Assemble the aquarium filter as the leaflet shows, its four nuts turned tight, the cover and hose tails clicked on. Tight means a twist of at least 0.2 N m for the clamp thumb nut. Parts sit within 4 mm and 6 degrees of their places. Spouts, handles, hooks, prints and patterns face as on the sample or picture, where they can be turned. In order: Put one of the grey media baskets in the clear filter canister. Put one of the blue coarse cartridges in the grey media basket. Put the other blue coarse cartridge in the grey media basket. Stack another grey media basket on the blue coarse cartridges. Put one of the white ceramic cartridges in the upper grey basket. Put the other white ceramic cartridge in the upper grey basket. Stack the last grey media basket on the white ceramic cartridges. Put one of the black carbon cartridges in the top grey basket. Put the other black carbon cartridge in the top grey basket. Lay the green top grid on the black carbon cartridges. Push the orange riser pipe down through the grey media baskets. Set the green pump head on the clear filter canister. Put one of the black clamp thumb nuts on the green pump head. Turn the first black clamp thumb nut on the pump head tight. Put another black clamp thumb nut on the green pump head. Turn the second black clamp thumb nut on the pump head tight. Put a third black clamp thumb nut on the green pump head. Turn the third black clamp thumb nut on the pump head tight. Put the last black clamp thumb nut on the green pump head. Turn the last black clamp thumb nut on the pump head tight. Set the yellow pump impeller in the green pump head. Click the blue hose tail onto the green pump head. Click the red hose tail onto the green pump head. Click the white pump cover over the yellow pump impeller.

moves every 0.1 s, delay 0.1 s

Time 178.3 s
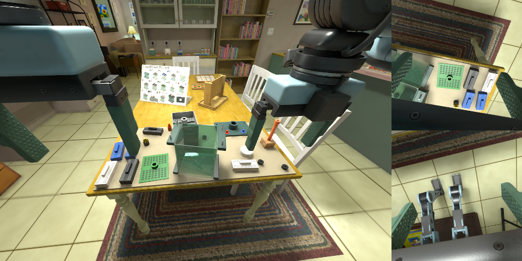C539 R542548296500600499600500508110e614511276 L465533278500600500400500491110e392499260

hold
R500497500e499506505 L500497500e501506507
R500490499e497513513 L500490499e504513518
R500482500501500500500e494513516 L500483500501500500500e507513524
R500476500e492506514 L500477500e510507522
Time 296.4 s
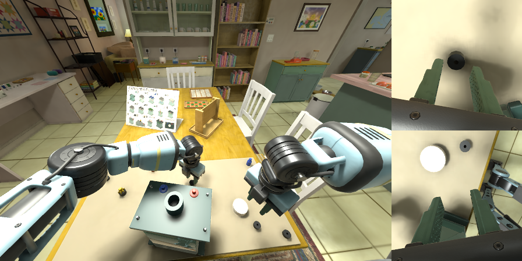C539 R549609290500600499545499411036e622542283 L497642334501600500576499435036e434564294

R552534491500529500500
R551537490500529500500 L500500500
R548540489500527500500
R541542490500521499500
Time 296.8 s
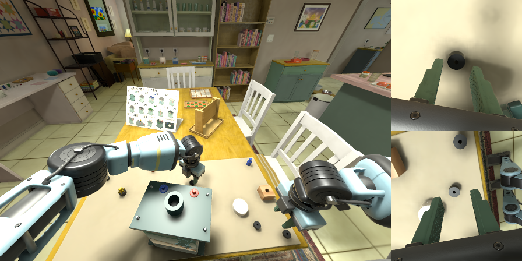C539 R572624286499600499502499400036e639549259 L497642334501600500576499435036e434564294

R534543491500515499500
R521537494500508500500
R510527497500503500500
R503515499
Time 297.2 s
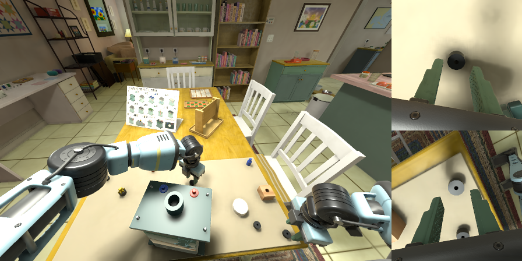C539 R584641282500600499483499401036e644553247 L497642334501600500576499435036e434564294

hold
hold
hold
hold
L500509500
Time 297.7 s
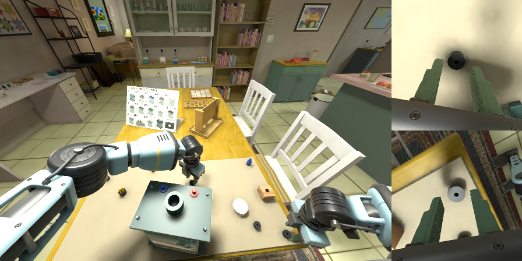C539 R585644282500600499483499402036e643554247 L497642334501600500576499435036e434564294

L500518500501500500500
L500520500
L501516500
L500509500
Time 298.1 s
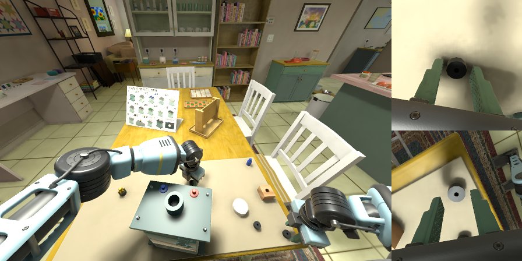C539 R584643282500600499483499401036e643553247 L497649334501600501576500435036e436567293

hold
hold
L500500500500500500464
hold
hold
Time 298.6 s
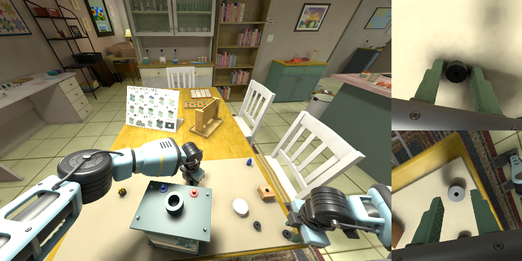C539 R584643282500600499483499401036e643553247 L497650334501600501576500435032e436568293

hold
hold
hold
L500488502500499500500
L500473503500496500500
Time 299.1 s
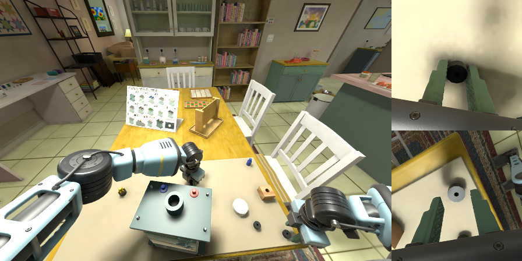C539 R584643282500600499483499401036e643553247 L497650334501600501576500436025e436568293

L498456503500485500500
L495446501500472500500
L490443498500460500500
L487446492499453500500e478466501
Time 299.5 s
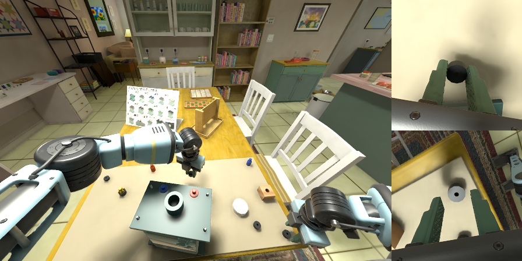C539 R584643282500600499483499401036e643554247 L496630335501600502592500462025e432559295

L482449485499451500500
L478452480500450500500
L474456475500450500500
L471461470499449500500
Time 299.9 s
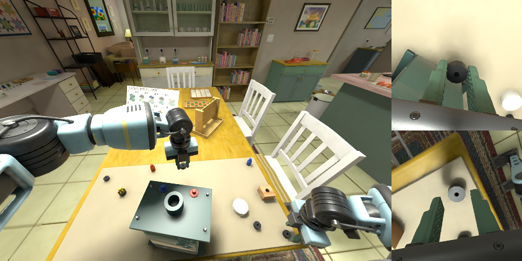C539 R584643282500600499483499401036e643553247 L487608328500600502594499534025e419544294

L469467466499449500500e462475484
L468473464499452499500
L467481463499460499500
L470490465499471500500
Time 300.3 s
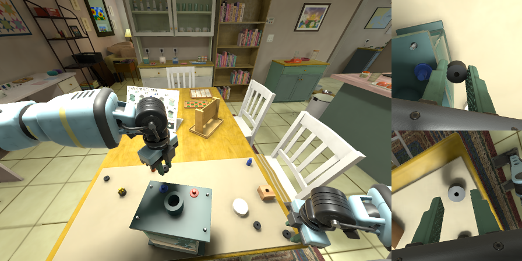C539 R584643282500600499483499401036e643553247 L473594313501600501548499588025e402534287

L478502474499484500500
L487510485499493500500
L494509494
R500500501 L499504498
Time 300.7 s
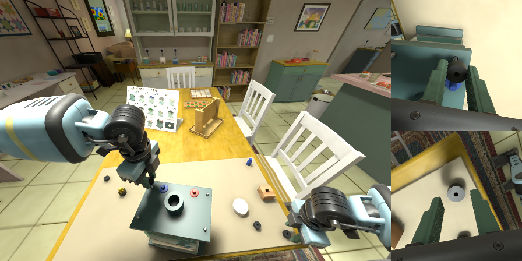C539 R585643282500600499483499401036e643553247 L465595303501600500527500596025e391533280

hold
hold
L500504500
L500507500
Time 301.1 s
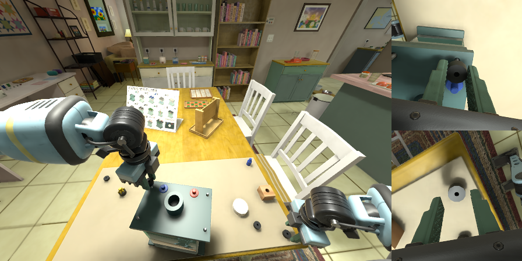C539 R584643282500600499483499402036e643553247 L465596303501600500527500596025e391534280

L500508500
L500507500
L500507500
L500507500
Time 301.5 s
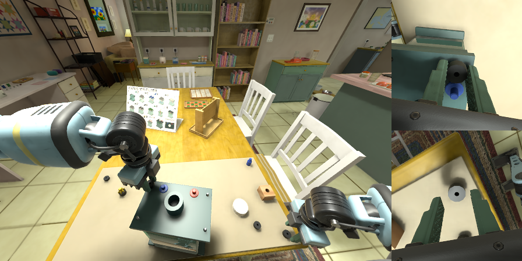C539 R584643282500600499483499401036e643553247 L465599303501600500528500596025e391535280

hold
L500502500
hold
hold
L500502500500509500504
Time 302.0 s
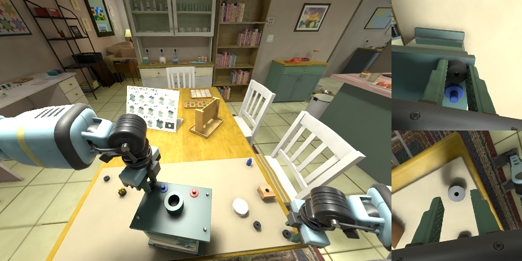C539 R584643282500600499483499401036e643553247 L465600303500600500528500596025e391536281

L500502500500520500500
L500502500500531500500e500500500
L500502500500541500500
L500502500500548500500
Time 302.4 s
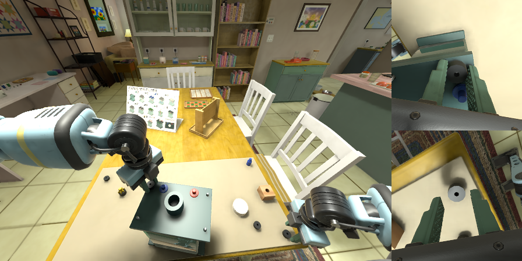C539 R584643282500600499483499401036e643554247 L465600303500600500559500581025e391536281

L500501500500553500500
L500501500500555500500e500501500
L500501500500554500500
L500501500500554500500
